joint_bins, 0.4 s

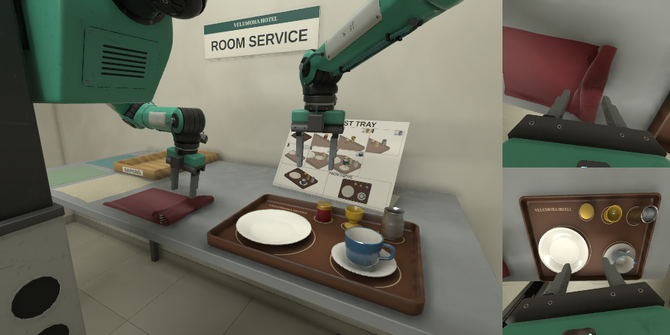R joints 63 91 -90 137 -110 72 -140, 329 -402 192, 0 0 -100, 16 -99 0, 60. L joints 53 10 -102 115 -127 100 109, 282 -22 72, 0 17 -98, 0 -98 -17, 63. Torso joints 788. Base. Camera -258 -571 335, 84 49 -25, 50 -86 0

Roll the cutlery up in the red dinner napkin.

128 128 128 128 128 128 128 140 126 122 125 117 130 131 127 173 128 128 128 128
